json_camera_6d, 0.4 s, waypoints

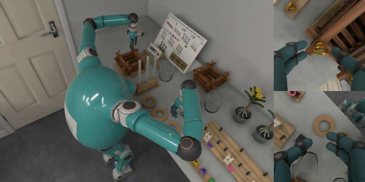R 237 132 1146, -1 64 77, -97 -18 14, 25, tips 0 -22 146, 12 21 147, -12 20 146. L -30 -349 1619, -1 63 77, -24 75 -62, 46, tips 0 32 146, 12 -31 147, -12 -31 146. Base. Camera 1178, 1 -63 -78
{"right": {"position": [0.237, 0.132, 1.146], "rotation": [-0.228, 0.748, -0.623, -0.974, -0.181, 0.139], "gripper": 0.025, "thumb": [0.000, -0.022, 0.146], "index": [0.012, 0.021, 0.147], "middle": [-0.012, 0.020, 0.146]}, "left": {"position": [-0.030, -0.349, 1.619], "rotation": [0.971, 0.193, -0.142, -0.239, 0.748, -0.619], "gripper": 0.046, "thumb": [0.000, 0.032, 0.146], "index": [0.012, -0.031, 0.147], "middle": [-0.012, -0.031, 0.146]}, "base": [0.000, 0.000, 0.000]}

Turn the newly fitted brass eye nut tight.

{"right": {"position": [0.237, 0.131, 1.147], "rotation": [-0.236, 0.752, -0.615, -0.972, -0.181, 0.151], "gripper": 0.025, "thumb": [0.000, -0.021, 0.146], "index": [0.012, 0.021, 0.147], "middle": [-0.012, 0.021, 0.146]}, "left": {"position": [-0.030, -0.346, 1.616], "rotation": [0.797, -0.459, 0.393, 0.604, 0.621, -0.500], "gripper": 0.046, "thumb": [0.000, 0.032, 0.146], "index": [0.012, -0.031, 0.147], "middle": [-0.012, -0.031, 0.146]}, "base": [0.000, 0.000, 0.000]}
